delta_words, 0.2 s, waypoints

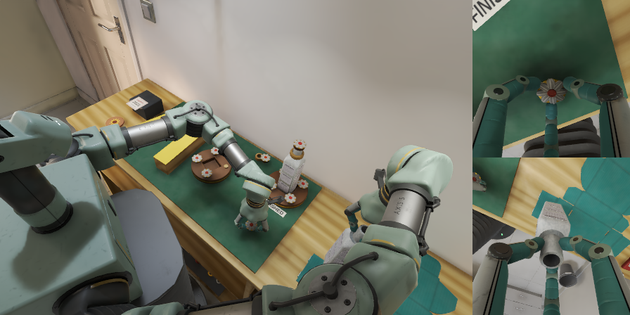R 324 581 283, 0 100 0, 74 1 -67, 23, tips 0 -19 146, 16 11 146, -17 11 146. L 87 849 439, 0 100 -1, 75 0 -67, 37, tips 0 27 146, 22 -12 146, -23 -13 146. Base. Camera 898, 3 75 66, 100 -4 0

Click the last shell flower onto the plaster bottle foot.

R up 1 close 15t502519490i475486484m524487485 L left 11 up 24 away 30 ccw 1 close 15t500492497i491505497m509505497 B500500500
